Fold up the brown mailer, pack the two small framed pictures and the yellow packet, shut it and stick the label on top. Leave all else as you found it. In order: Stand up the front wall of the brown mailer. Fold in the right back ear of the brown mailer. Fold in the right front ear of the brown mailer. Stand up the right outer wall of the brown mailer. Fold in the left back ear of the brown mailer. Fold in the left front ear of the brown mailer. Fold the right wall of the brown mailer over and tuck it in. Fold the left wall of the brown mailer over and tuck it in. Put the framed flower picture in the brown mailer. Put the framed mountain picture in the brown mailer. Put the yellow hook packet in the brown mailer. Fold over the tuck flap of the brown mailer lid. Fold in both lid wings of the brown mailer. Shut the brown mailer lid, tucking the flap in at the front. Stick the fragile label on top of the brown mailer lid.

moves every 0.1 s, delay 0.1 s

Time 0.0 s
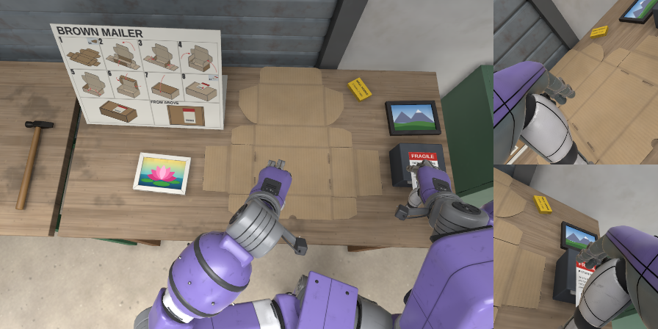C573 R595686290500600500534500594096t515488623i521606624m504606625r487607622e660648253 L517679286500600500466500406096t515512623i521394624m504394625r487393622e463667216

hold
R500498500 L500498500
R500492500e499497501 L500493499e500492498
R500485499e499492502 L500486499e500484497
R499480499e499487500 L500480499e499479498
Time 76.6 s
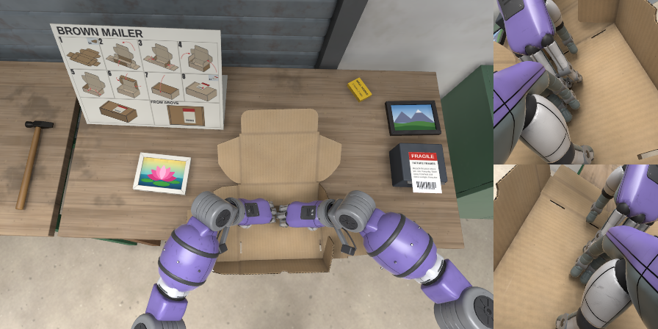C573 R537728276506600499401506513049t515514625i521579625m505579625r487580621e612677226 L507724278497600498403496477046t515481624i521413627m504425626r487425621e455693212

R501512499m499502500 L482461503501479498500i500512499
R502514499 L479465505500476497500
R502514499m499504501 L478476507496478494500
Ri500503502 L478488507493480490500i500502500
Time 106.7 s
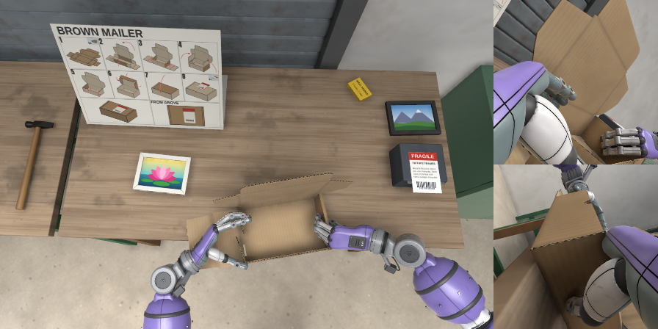C573 R554727277459569559409468473004t512536622i519554623m504557623r488560621e638692200 L501715264599512501496534406096t517517621i521398625m505397626r494399621e459722170

R497523497499502497500e499502500
R495523497501503495500
R494523497503503492500
R494523497502505491500
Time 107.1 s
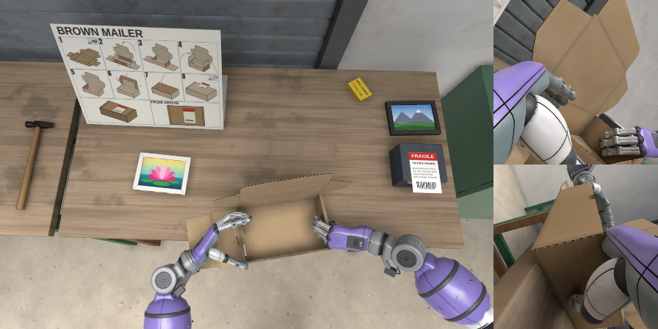C573 R555727277468574559405475480003t510540621i519557624m504560624r488563621e640686202 L501715264599513500496534406096t517517621i521398625m505397626r494399621e459722170

R494522497502503494500
hold
hold
hold
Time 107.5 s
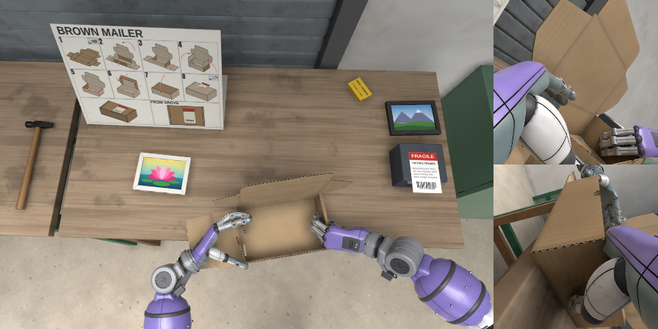C573 R554728277475575561403481485003t510539622i519556623m504559623r488561621e641683204 L501715264599513500496534406096t517518621i521398625m505397626r494399621e459722170

hold
hold
R498522498499496501500
R498521499498493503500
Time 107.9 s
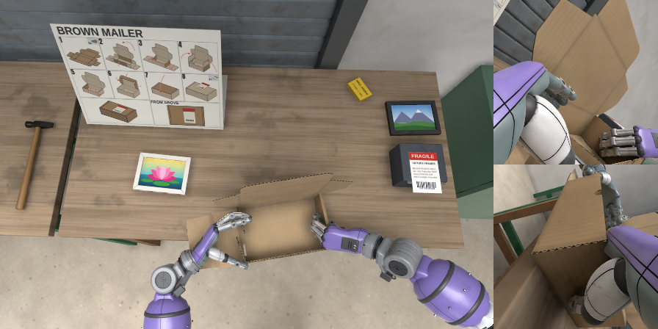C573 R554728277477575562403482486003t509539622i519555623m504558623r488561621e641682204 L501715264599513500496534406096t517517621i521398625m505397626r494399621e459722170

R499520500497492504500
R499520500497491505500
R498519500496491505500
R498518500496491505500
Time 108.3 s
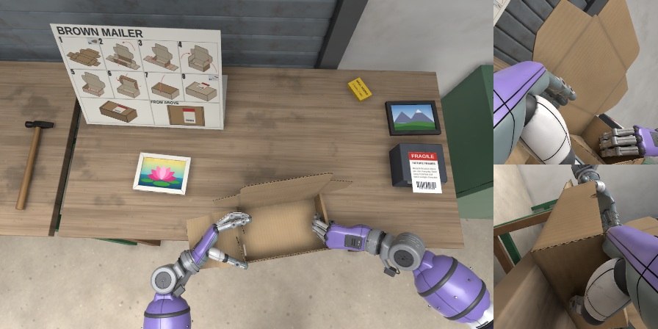C573 R554728277468576556405476480003t509539621i519556623m504558623r488561621e639685203 L501715264599512500496534406096t517517621i521398625m505397626r494399621e459722170

R498519500
R497520500498495501500e493509501
R498521500e493508502
R498522500497496501500
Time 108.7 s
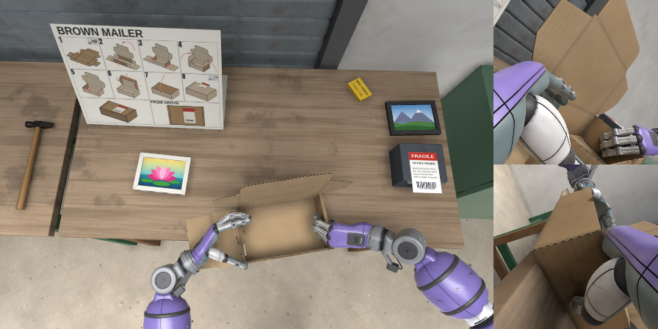C573 R554728277463577552407472476003t508539621i519556623m504558623r488561621e638686204 L501715264599512500496534406096t517517621i521398625m505397626r493399621e459722170

hold
hold
R497522500499496499500
R497522500499498497500
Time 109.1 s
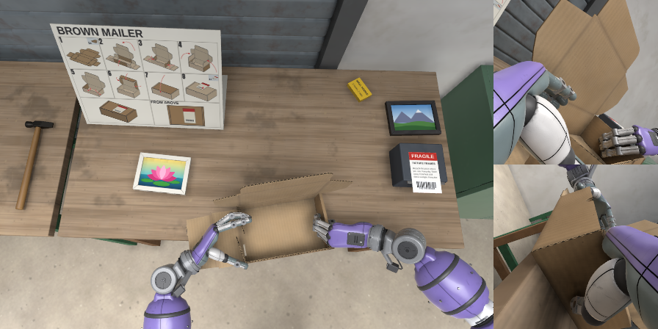C573 R554728277464577552407472477003t507539621i519556623m504558623r488561621e638686204 L501715264599512500496534406096t517517621i521398625m505397626r493399621e459723170

R497523500499499496500
R496523500500500495500
R496524499500501494500
R496524499500501494500
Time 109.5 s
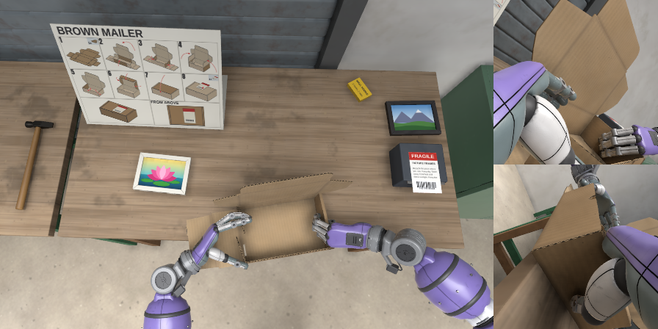C573 R555728277469578553405476479003t508541621i519557624m504559623r488562621e639684205 L501715264599513500496534406096t517517621i521398625m505397626r493399621e459723170

hold
R496524499500500497500
hold
hold
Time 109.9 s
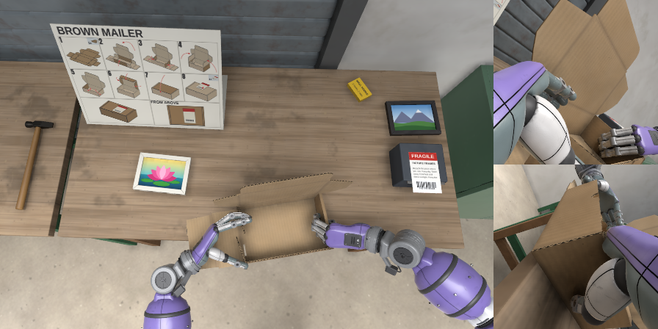C573 R555728277472579554404479480002t508541621i519557624m504559623r488562621e639682205 L501715264599513500496534406096t517517621i521398625m505397626r493399621e459723170

R496521500 L499499503
R496519499 L499487501
L501475497
L504467493499501501500
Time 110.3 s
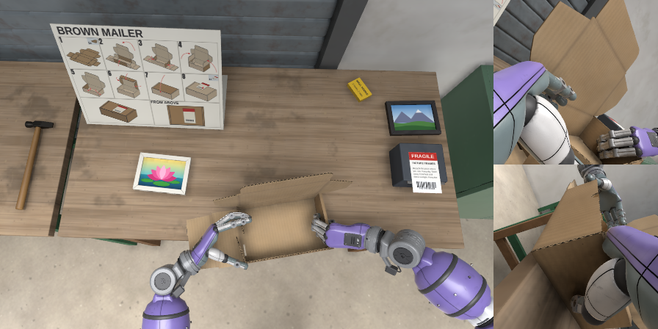C573 R555728277472579554404480480002t508541621i519557624m504559623r488562621e639682205 L501713264599513500496532405096t515516621i521398625m504397626r488401621e457722169

L508473496503504508500t500500499i500492496m500493497r500488498
L510485501506506514500
L506494504504505510500t501501500i500493497m500494498r500490498e488489512
Lt502501500e494494505
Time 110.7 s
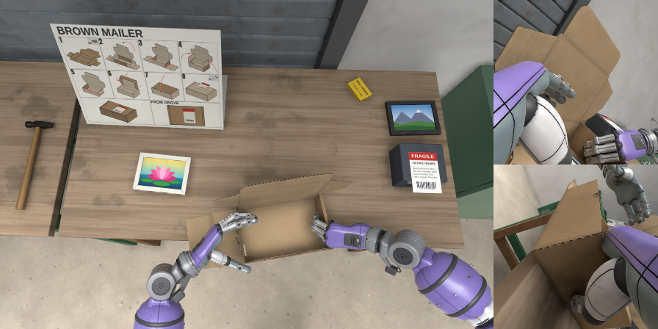C573 R555728277472579554404480480003t508540621i519557624m504559623r488562621e639682205 L504702262597524496488535407096t515516621i521393623m504392624r487393620e451718170

L499502502500500500500t501500500
Lt501500500
hold
R499501502500500500500 Lt499500500
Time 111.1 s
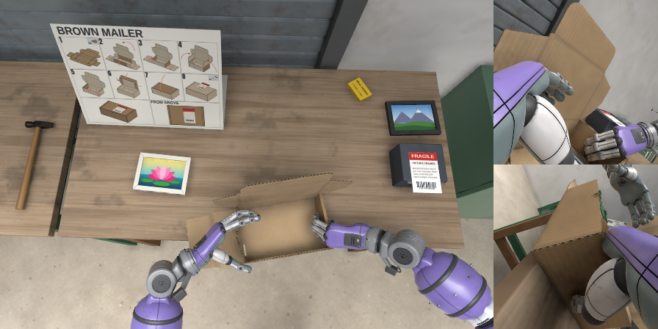C573 R555728277472579554404480480003t508540621i519557624m504559623r488562621e639682205 L505701262596527495485536408096t516516621i521390622m504389623r487390620e449717171

hold
hold
R500503499
hold
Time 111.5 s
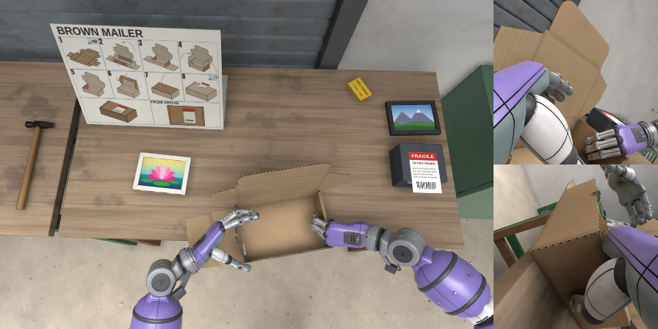C573 R554728278472579554404479480003t509541621i519557624m504560624r488562621e639682205 L504701262596527495485536408096t516516621i521390622m504389623r487390620e449717172

R500504499 L501500500500501501500
R499508497500500499500 L505499500502502505500
R499513495500500498500 L508497500504504509500
R499517493 L509496500505505511500
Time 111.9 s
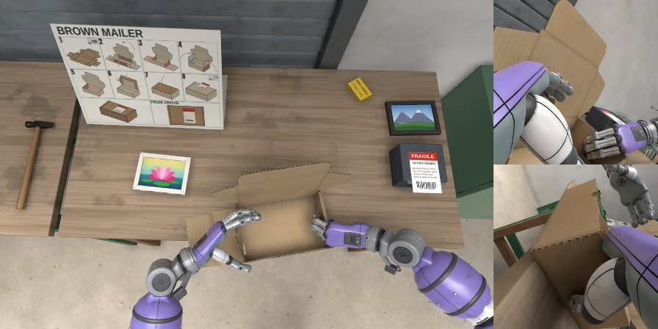C573 R554728278472579555404480481003t509541621i519557624m504560624r488562621e639682205 L505701262595530494483536409096t516516621i521390622m504389623r487390620e448716173

R499520492499499497500 L510496501506505512500
L513496503508507515500
R500519493499498498500 L516495506509509519500
R500519493 L517495507510509521500
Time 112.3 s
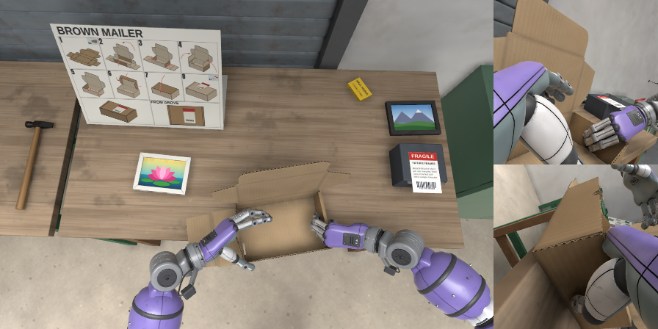C573 R554728277474579555404481481002t507541621i519558624m504560624r488562621e639682205 L510700262587549489467540415096t516516621i521390622m504389623r487390620e446712179

L518495506510509521500
L518495506510509521500
L518495507510509521500
L518496507510509521500
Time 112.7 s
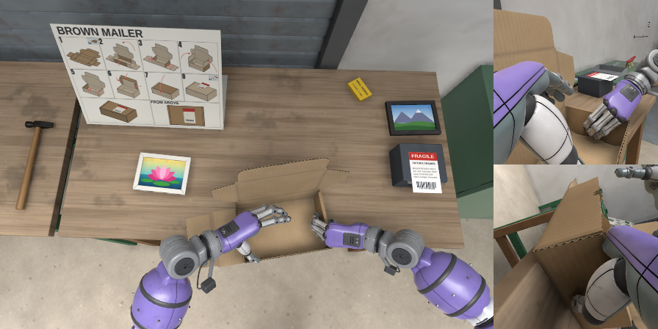C573 R554729277473579555404481481002t507541620i519558624m504560624r488562621e639682205 L517699265565575488443538427096t516516621i521390622m504389623r487390620e445703192

L519498508510509521500
L521499510510510521500
L522501512509509521500
L523503513510509521500
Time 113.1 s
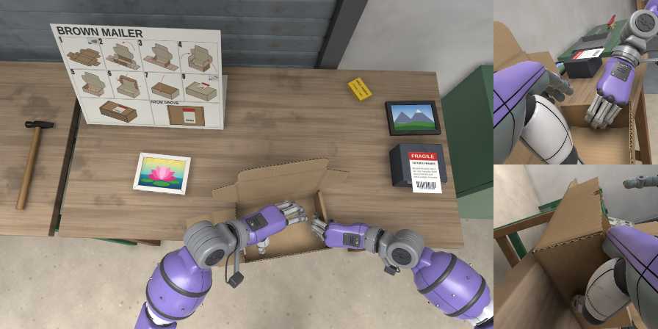C573 R554729277473579555404481481002t507541620i519558624m504560624r488562621e639682205 L524698268536593493423526441096t516516621i521390622m504389623r487390620e450695206

L523503513510509520500
L523504514510509521500
L522505514510509520500
L520507512509509519500
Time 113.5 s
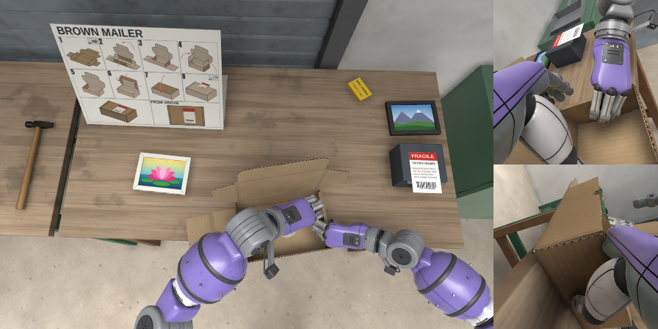C573 R554729277473579555404481481002t507541620i519558624m504560624r488562621e639682205 L533700274504600504411506456096t516516621i521390622m504389623r487390620e461686218

L517509511508508516500
L509513510505504509500
L502515507
L500510503
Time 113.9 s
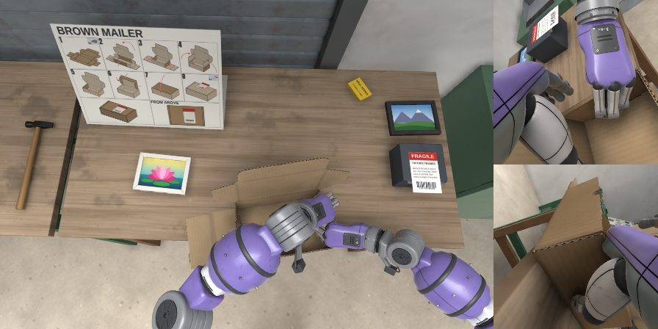C573 R554729277473579555404481481002t507541620i519558624m504560624r488562621e639682205 L539704279483597516407489465096t516516621i521390622m504389623r487390620e470681224

hold
hold
L500501501
L499502501
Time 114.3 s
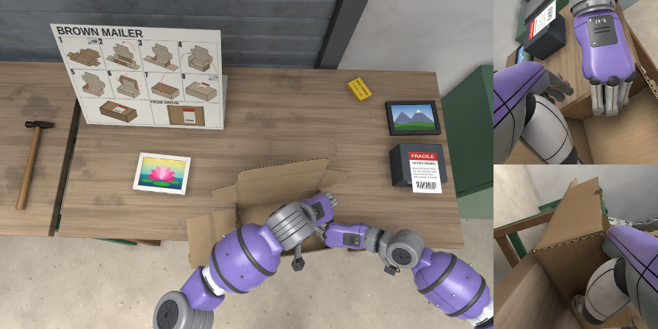C573 R554729277473579555404481481002t507541620i519558624m504560624r488562621e639682205 L539706280483597516407489465096t516516621i521390622m504389623r487390620e470682224

L495506501
L493509501
L495509501
L498508501
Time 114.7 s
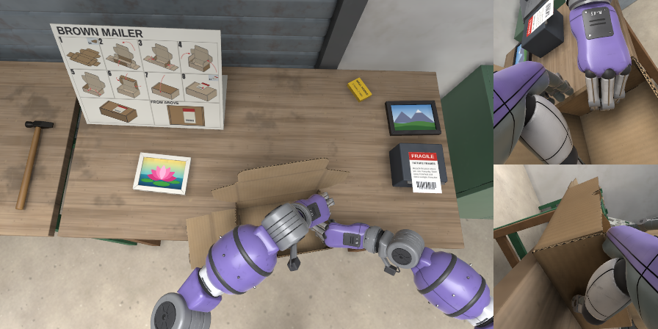C573 R554729277473579555404481481002t507541620i519558624m504560624r488562621e639682205 L537709280483597516407490465096t516516621i521390622m504389623r487390620e469684223

L500507501
L500507501
L500508501
R499519493 L500509501
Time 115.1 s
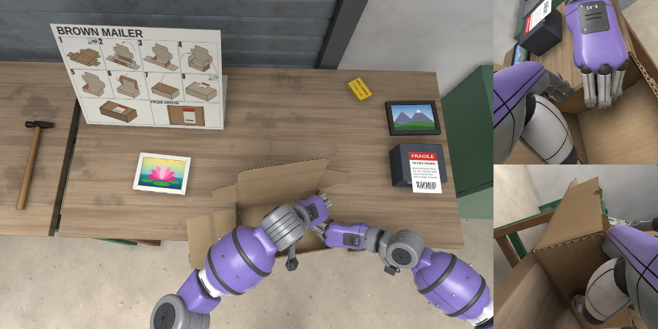C573 R554729277473579555404481481002t507541620i519558624m504560624r488562621e639682205 L537711280484597517407491465096t516516621i521390622m504390623r487390620e468685222

hold
hold
Lm501499501
hold
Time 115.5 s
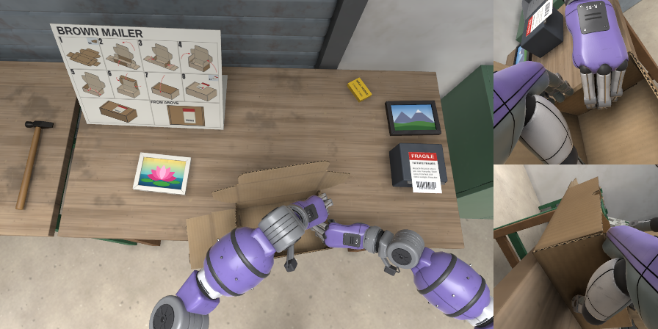C573 R554729277473579555404481481002t507541620i519558624m504560624r488562621e639682205 L537711280485597517407492465096t516516621i521390622m503390623r487390620e468686221

hold
R499516494 L499500501t499495503i500505503m501504503r500505502
R500514495500499499500 L499493500t499490503i500511503m500509502r500511502
R500511496 L500487500t500489503i500512503m500513502r500511502
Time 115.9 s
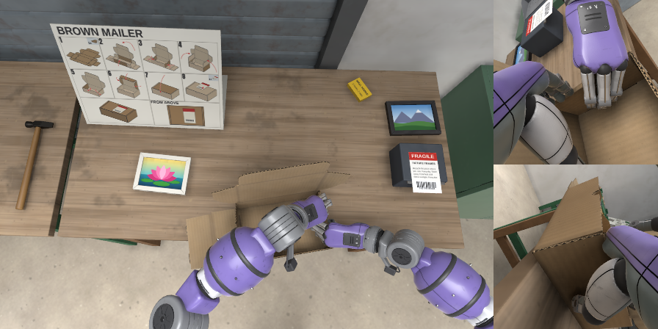C573 R554729277473580554404481481002t507541620i519558624m504560624r488562621e639682205 L536710280484597517407491465096t515514622i521392623m504391624r487392621e467685221

R500509497 L500482499t500491501i500509501m500511500r500510501
R500506498 L498476495i500508500m500512500r500511500
R500504498500500499500 L494473491499499499500t500499500i500512500m500512500r500511500
R500504495500503499500 L486482490497492494500t500496500i500513500m500512500r500511500
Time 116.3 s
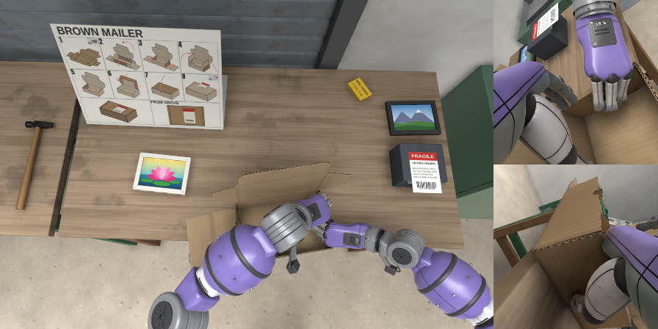C573 R554728277473580554404481481003t508541621i519558624m504560624r488562621e639682205 L536701278484597516407490465081t515503624i521406625m504407625r487407622e468682223

R500505492500506500500 L480494489494485488500t500491500i500513500m500512500r500512500
R500505490500507500500e507492496 L476500488492482486500t500487500i500511500m500512500r500512500
R500505490500506499500 L476500489492481485500t500487500i500505500m500505500r500505500
R500505490500506499500 L476500489493481485500t500488500i500504500m500504500r500504500
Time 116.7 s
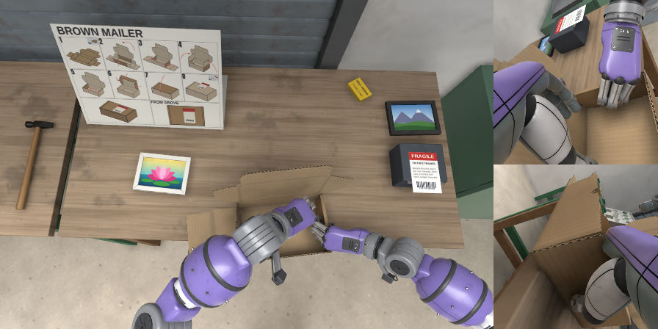C573 R555728275478579557402481489003t508541621i519558624m504560624r488563621e642680204 L527698273499600506416502445056t515493624i521422625m504422625r488422622e459684218

R499504491500506500500 L476501488493481485500t500496500i500503500
R499504492499505500500 L477500489493482485500t501487499i500510499m500506499
R500504494499504500500 L475501491492482485500t500498500i500501500m500501500
L471503493492482486500t500491499i500503499m500502499e474508471
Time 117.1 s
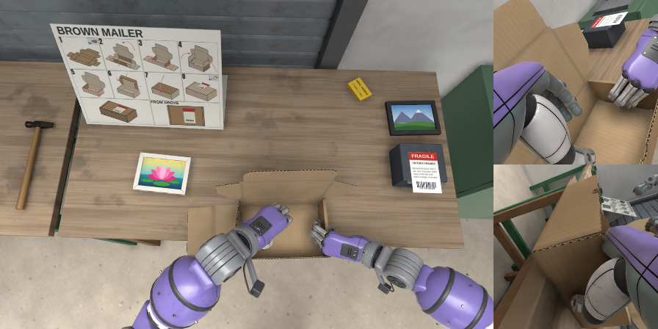C573 R555728272482579558402481497003t508541621i519558624m504560624r488563621e643679202 L518697268522598498437513423038t516481624i521429625m504426625r488424622e448691207

L467504495493481486500t499502501i500495501m500498501
R500504498500500499500 L464504496493481485500
L463505497493481485500
L463506498492481485500t500501500m500499500
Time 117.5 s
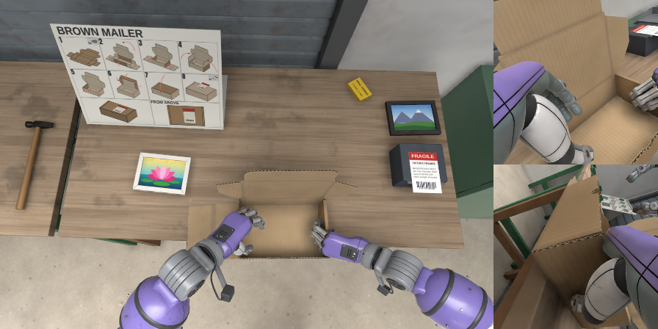C573 R555728272483579559402481498003t508541621i519558624m504560624r488563621e644679202 L504698265544590498465515407041t515481625i521425626m504425626r488424622e437695193

Rt510526488 L464506498492482485500
L463511499493482485500
L462517500493481485500
L461527502493481485500
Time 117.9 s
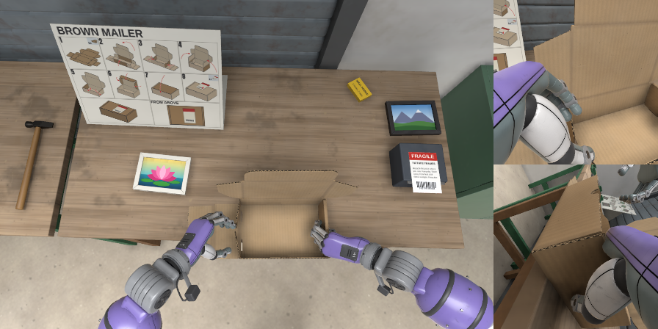C573 R555728272483579559402481498003t508541621i519558624m504560624r488563621e644679202 L489702265563577504495509400042t515482625i521425626m504424625r488424622e429696177

L464533503493482487500
L478523502496489492500
hold
hold
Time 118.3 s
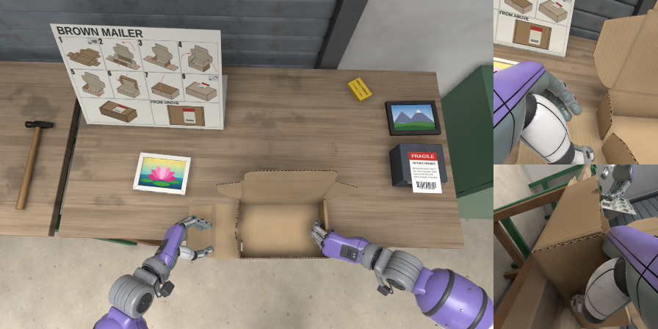C573 R555728272483579559402481498003t508541621i519558624m504560624r488563621e644679202 L476711266574566513517500401042t515482625i521425626m504424625r488424622e429700165

hold
L500501500
hold
R500504499t505514495i501492497m500496499r500498499
R500503499t501500500i500499500m500499500r500499500
R500502499t500499500i500501500m500501500r500501500
R500501499t500499500i499501500m500502500r500502500
